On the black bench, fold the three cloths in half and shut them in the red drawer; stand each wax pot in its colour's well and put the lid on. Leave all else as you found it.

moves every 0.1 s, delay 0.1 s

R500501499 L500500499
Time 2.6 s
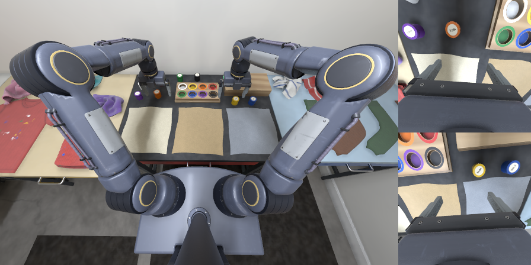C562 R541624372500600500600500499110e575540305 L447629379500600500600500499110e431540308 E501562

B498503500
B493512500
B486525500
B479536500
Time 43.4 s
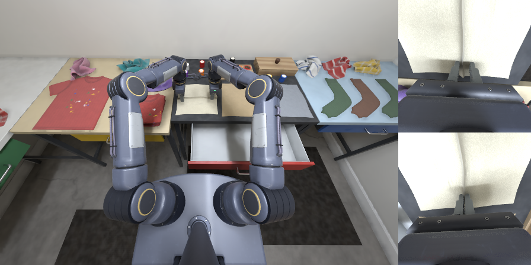C560 R522651405500600500500500600002e558574336 L476651403500600500500500400023e448570334 E500560

hold
hold
hold
L501503499500500500493
hold
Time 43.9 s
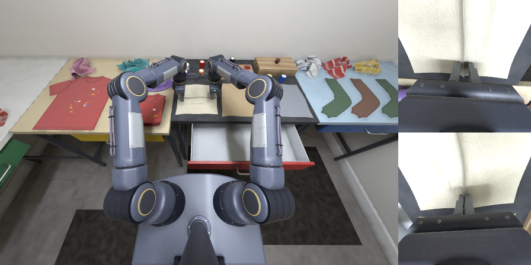C560 R522651405500600500500500600002e558574336 L476651403500600500500500400012e448570334 E500560

hold
hold
L501503499500500500494
L501503499500500500494
hold
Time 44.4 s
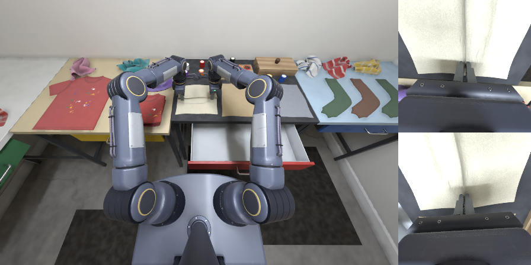C560 R522651405500600500500500600002e558574336 L476651403500600500500500400003e448570333 E500560

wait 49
R501499499 L501499499
R501495498 L501495499
R501490497 L501490500500500500495
R501488497 L501487501
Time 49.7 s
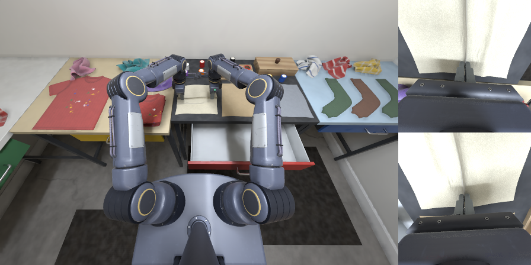C560 R522649405500600500500500600002e558574335 L476650403500600500500500400002e448569333 E500560

R501487497 L501485502
R501486498 L501485501
R501483498501500500500 L501483500501500501500
R501481498502500500500 L501480500
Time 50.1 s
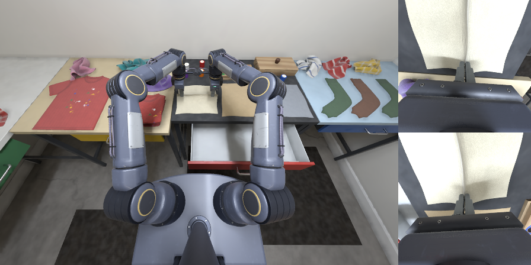C560 R522642404500600500500500600002e558570334 L476642403500600501500501400002e449567332 E500560

R501479499502500500500 L501478500502500500500
R501478500502500500500 L501477500503500500500
R501476500502500500500 L501476500503500500500
R501475499503500500500 L501476500503500500500
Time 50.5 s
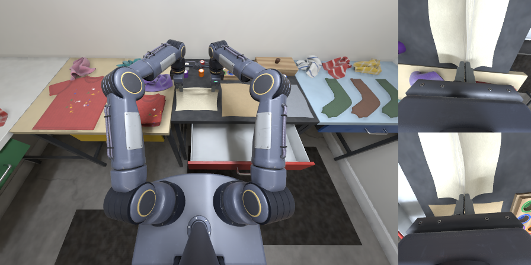C560 R522633404500600503500497600002e558566332 L476633404500600504500504400002e449563330 E500560

R501476499503500500500 L501475500503500500500
R501477499503500500500 L501477500502500500500
R501479500503500500500 L501478501503500500500
R502481500503500500500 L501481500
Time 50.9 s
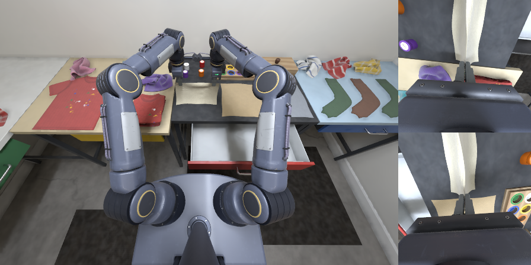C560 R522621405500600508501492600002e558560329 L476621404500600508500508400002e449558327 E500560

R502484499 L501483499502500500500
R501487499501500500500 L502487499502500500500
R501493499 L501493500
hold
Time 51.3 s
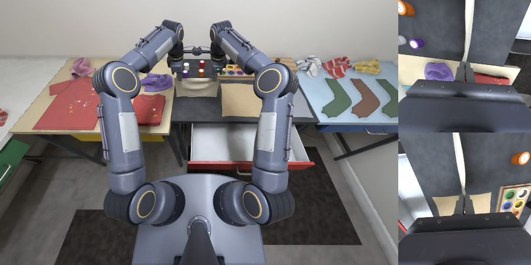C560 R522616405500599510500490599002e557559328 L476616404500599510500510401002e449556325 E500560

L501501499
hold
hold
hold
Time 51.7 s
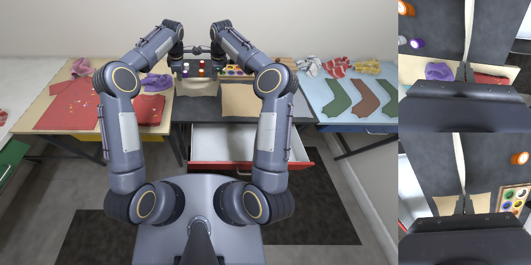C560 R522615405500599510500490599002e557559327 L476615404500599510500510401002e449556325 E500560

R501501498
R502501496
R503500495
hold
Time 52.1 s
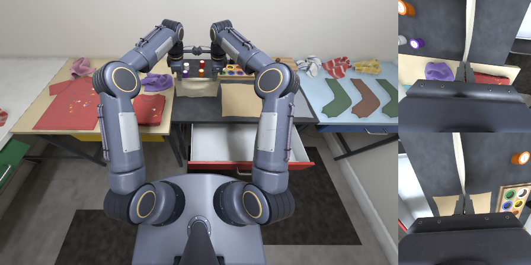C560 R523616404500600510500490600002e558558327 L476615404500599510500510401002e449556325 E500560

hold
hold
hold
hold
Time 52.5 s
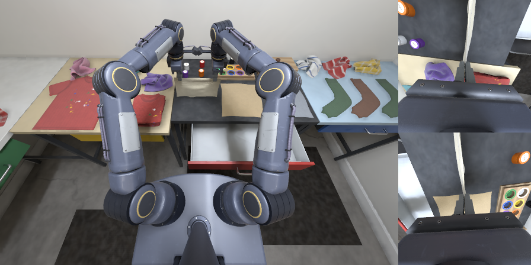C560 R523615404500600510500490600002e558558327 L476615404500599510500510401002e449556325 E500560

hold
hold
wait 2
R502502498 L501501499
R501506497 L501505498
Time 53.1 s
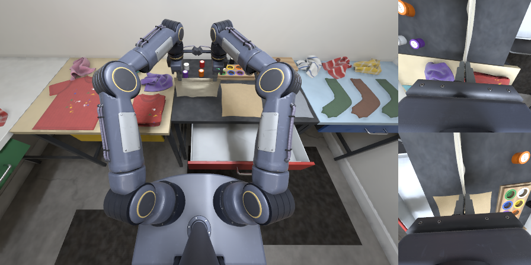C560 R523615404500600510500490600002e558558327 L476615404500599510500510401002e449556325 E500560

R501509496 L501509497
R502512495 L501512496
R502514493501500500500 L501514494
R501516490 L501515490501500500500
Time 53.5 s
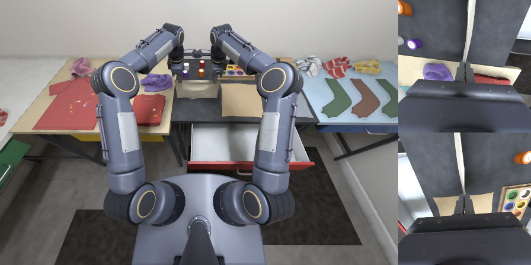C560 R523620403500599510500490599002e560557326 L476620403500599510500510401002e448556325 E500560

R501517486502500500500 L500516486502500500500
R501517483503500500500 L500517483503500500500
R501517480504500500500e508491492 L501517481504500501500
R502517480504500500500e506492493 L501517481504500501500
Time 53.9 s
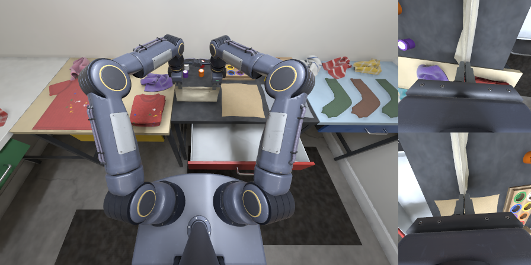C560 R523626398501599513500487599002e563553323 L476626398500599513500513401002e444552321 E500560

R502518480503500501500 L501517480503500500500
R501518480503500501500 L501517480503500500500
R501517481503500500500 L500517481503500500500
R501517481504500500500 L501517482504500500500e487495491
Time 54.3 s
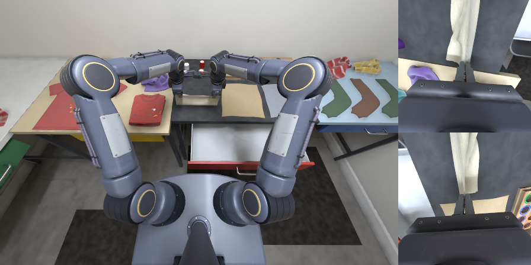C560 R523634390500598518501482598002e568549319 L476633390500598518500518402002e441547316 E500560

R501517481504500500500 L501517482504500500500e489495491
R501516481504500500500 L501516481504500500500
R501515481504500500500 L501515481504500500500
R501513482504500500500 L501513482504500500500
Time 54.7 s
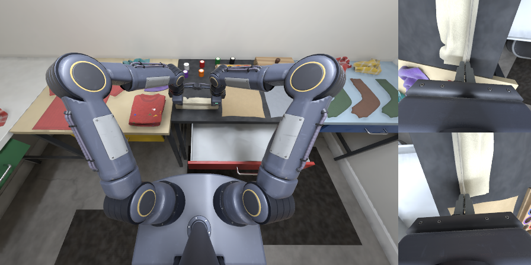C560 R523641382500597524501476597002e569546315 L476641382500597524500524403002e439544312 E500560

R501512482504500500500 L500511482504500500500
R501510483504500500500 L501510483504500500500
R501510483504500500500 L501510483504500501500
R501509485503500500500 L501508486504500501500
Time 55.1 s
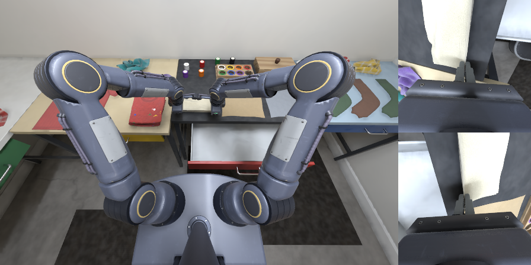C560 R523646374500595530501470595002e568542311 L476646375501595530500530405002e440541309 E500560

R502507488503500500500 L501507488503500500500
R501504493
L501502497
hold
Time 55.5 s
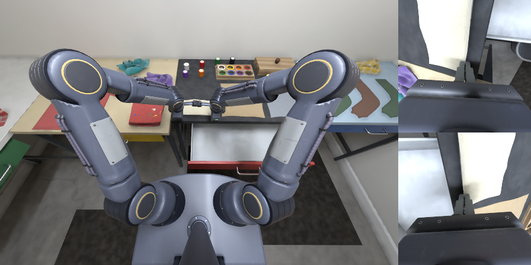C560 R523649369500594534501466594002e566540309 L476648370500594534500534406002e442539307 E500560

hold
hold
hold
R501500500
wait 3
R501495495499500500500 L501495494499500500500
